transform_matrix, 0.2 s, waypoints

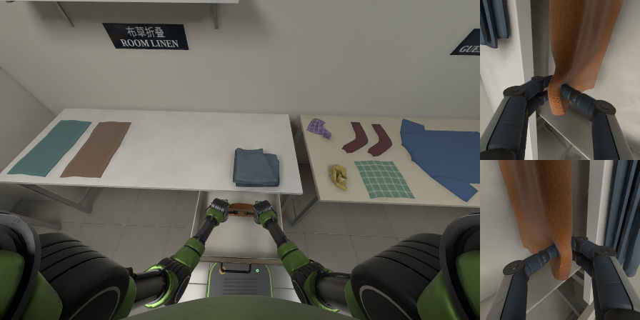R 457 -110 797, 64 -3 -77, 77 -3 64, 4, tips 0 -8 141, 12 12 146, -12 13 146. L 466 94 798, 63 -2 -77, -77 3 -63, 3, tips 0 7 141, 12 -13 146, -12 -12 145. Base. Head 0 55. Camera 104 0 1802, 57 0 -82, 0 -100 0
right matrix: 0.043 0.771 0.635 0.457 0.999 -0.034 -0.027 -0.110 0.000 0.636 -0.772 0.797; gripper: 0.004; thumb: 0.000 -0.008 0.141; index: 0.012 0.012 0.146; middle: -0.012 0.013 0.146
left matrix: -0.036 -0.773 0.633 0.466 -0.999 0.031 -0.020 0.094 -0.004 -0.634 -0.774 0.798; gripper: 0.003; thumb: 0.000 0.007 0.141; index: 0.012 -0.013 0.146; middle: -0.012 -0.012 0.145
base: 0.000 0.000 0.000
head: 0.001 0.959

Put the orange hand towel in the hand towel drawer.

right matrix: 0.043 0.783 0.620 0.427 0.999 -0.034 -0.028 -0.109 -0.001 0.621 -0.784 0.765; gripper: 0.000; thumb: 0.000 0.011 0.130; index: 0.012 -0.008 0.136; middle: -0.012 -0.008 0.136
left matrix: -0.037 -0.784 0.619 0.436 -0.999 0.031 -0.020 0.095 -0.003 -0.620 -0.785 0.765; gripper: 0.000; thumb: 0.000 -0.012 0.130; index: 0.012 0.009 0.135; middle: -0.012 0.008 0.136
head: -0.002 0.958
